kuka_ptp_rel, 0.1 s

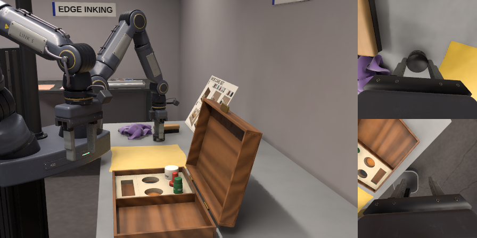R joints -4 26 3 91 -23 67 11, 485 -215 1073, 0 0 -100, 9 -100 0, 59. L joints 77 21 -2 115 -8 25 -16, 132 542 882, 0 -1 -100, 83 -56 0, 55. Torso joints 583. Base. Camera 1170 -789 1366, -55 80 -24, 82 57 1

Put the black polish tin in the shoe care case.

L: PTP_REL {A1 -0.06, A2 -1.51, A3 0.07, A4 0.07, A5 0.15, A6 1.47, A7 -0.14}
L: GRIP(45.9)
